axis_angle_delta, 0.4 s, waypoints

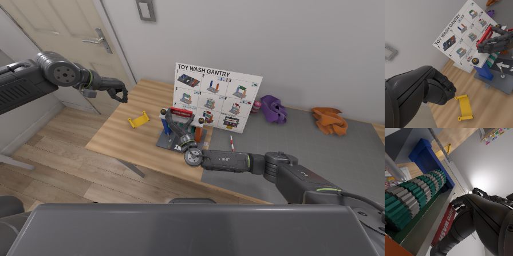R 486 53 186, 95 -22 23, 22 97 -1, 81, tips 12 -15 101, 17 93 102, 3 93 104, -10 87 102, -24 85 88. L 499 281 254, -1 1 -100, -82 57 1, 0, tips 13 -37 103, 20 -43 105, 5 -42 105, -8 -35 51, -18 -34 46. Base. Head 0 56. Camera 124 3 622, 55 0 -83, 1 -100 0

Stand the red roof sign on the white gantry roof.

right position: 0.0 0.0 0.0; rotation: -0.83 0.10 0.55 0.1; thumb: 0.0 -0.4 -0.2; index: 0.0 0.2 -0.1; middle: 0.0 0.2 -0.1; ring: 0.0 0.3 0.0; little: 0.0 0.2 -0.1
left position: 0.0 0.0 0.0; thumb: 0.2 -0.2 0.0; index: 0.0 0.1 -0.1; middle: 0.0 0.1 -0.1; ring: 0.0 0.0 -0.1; little: 0.0 0.0 0.0
base: 0.0 0.0 0.0
